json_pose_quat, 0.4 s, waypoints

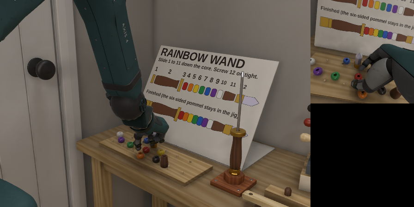R 674 -18 37, 31 39 -87, 78 -62 0, 17, tips 15 24 124, 16 69 126, 7 44 74. Camera -128 -325 434, 90 32 -31, 33 -94 0
{"arm": {"position": [0.674, -0.018, 0.037], "rotation": [0.113, -0.870, -0.420, -0.233], "gripper": 0.017, "thumb": [0.015, 0.024, 0.124], "index": [0.016, 0.069, 0.126], "middle": [0.007, 0.044, 0.074]}}

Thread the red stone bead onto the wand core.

{"arm": {"position": [0.675, -0.019, 0.027], "rotation": [0.112, -0.870, -0.421, -0.231], "thumb": [0.015, 0.025, 0.124], "index": [0.015, 0.069, 0.125], "middle": [0.006, 0.044, 0.074]}}
